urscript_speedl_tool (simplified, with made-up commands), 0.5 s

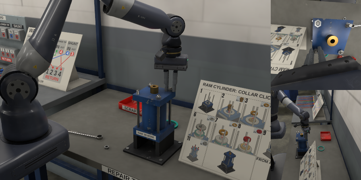R 119 421 1099, -1 100 -1, -97 0 25, 16. Base. Camera 665, -1 36 93, 100 2 0

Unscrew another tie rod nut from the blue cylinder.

speedl(in_tool([0.000, -0.001, 0.000, 0.00, 0.00, -1.96]), a=5)
rq_move(235)
set_base([0.000, 0.000, 0.000])
